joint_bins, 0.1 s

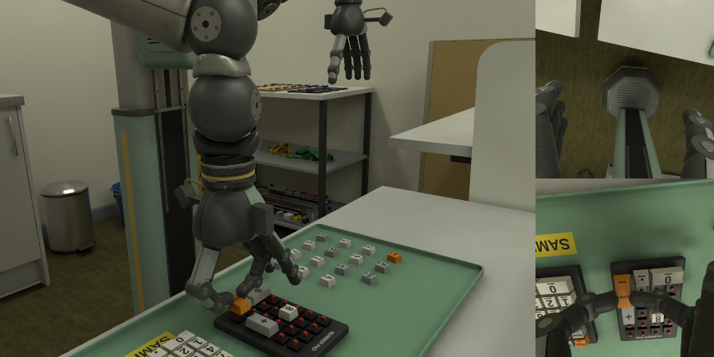R joints 82 65 -103 79 -70 1 22, 513 -501 43, 1 1 -100, 13 99 1, 10, tips 0 -15 129, 23 91 139, 0 12 130, -23 88 141. L joints 127 27 -110 128 -68 24 -81, 400 96 276, 0 0 -100, 0 -100 0, 126, tips 0 76 145, 23 -74 147, 0 -74 147, -23 -74 147. Torso joints 706. Base. Camera 799 -882 327, -51 81 -27, 85 53 -2

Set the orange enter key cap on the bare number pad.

128 127 128 128 128 128 126 0 128 128 128 128 128 128 128 128 128 128 128 128 128 128 128 128 128 128 128 255 128 128 128 128 128 128 128 128 128 128 128 128 128 128 128 128
